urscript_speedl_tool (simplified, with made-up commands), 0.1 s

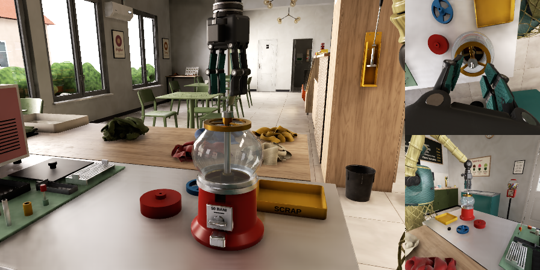R 56 54 674, 0 100 1, 73 1 -68, 48. Base. Camera 415, 0 24 97, 100 2 0

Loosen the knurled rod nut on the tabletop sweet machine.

speedl(in_tool([0.001, -0.001, 0.041, 0.00, 0.00, 0.26]), a=5)
rq_move(145)
set_base([0.000, 0.000, 0.00])
